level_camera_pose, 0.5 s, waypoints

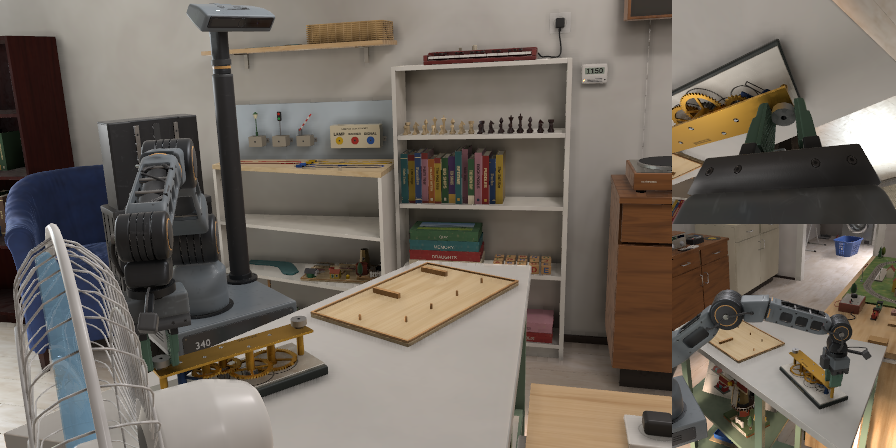R -287 421 930, 0 100 1, -93 1 -38, 27. Base. Camera 512, -1 24 97, 100 5 0
R428605482500600501407501462027 B500500500

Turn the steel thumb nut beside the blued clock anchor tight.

R428605482500600501408501461042
